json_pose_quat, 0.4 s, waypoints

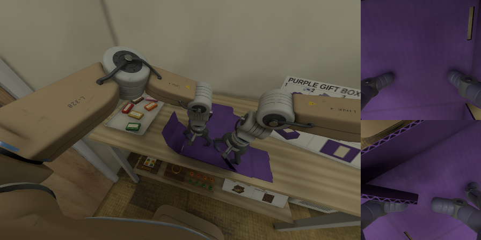R 413 -56 36, 8 18 -98, 48 85 20, 24, tips 0 -22 129, 0 19 129. L 460 64 15, 17 -2 -98, 11 99 0, 65, tips 0 41 142, 0 -41 142. Base. Head 19 45. Camera 102 27 520, 67 23 -71, 33 -94 0
{"right": {"position": [0.413, -0.056, 0.036], "rotation": [0.017, 0.252, 0.962, 0.101], "gripper": 0.024, "thumb": [0.000, -0.022, 0.129], "index": [0.000, 0.019, 0.129]}, "left": {"position": [0.460, 0.064, 0.015], "rotation": [0.087, 0.056, 0.995, -0.006], "gripper": 0.065, "thumb": [0.000, 0.041, 0.142], "index": [0.000, -0.041, 0.142]}, "base": [0.000, 0.000, 0.000], "head": [0.338, 0.786]}

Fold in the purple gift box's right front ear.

{"right": {"position": [0.378, -0.034, 0.018], "rotation": [0.028, 0.154, 0.983, 0.099], "gripper": 0.030, "thumb": [0.000, -0.023, 0.129], "index": [0.000, 0.024, 0.131]}, "left": {"position": [0.460, 0.064, 0.003], "rotation": [0.086, 0.056, 0.995, -0.005], "gripper": 0.071, "thumb": [0.000, 0.041, 0.144], "index": [0.000, -0.047, 0.145]}, "head": [0.336, 0.786]}
